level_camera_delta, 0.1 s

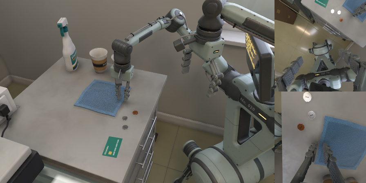R -64 657 731, -4 100 1, -94 -4 34, 20. L 187 434 544, 0 100 0, -43 0 90, 116. Camera 690, 0 65 76, 100 0 0

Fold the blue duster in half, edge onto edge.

R500503500500500500500 L500500500
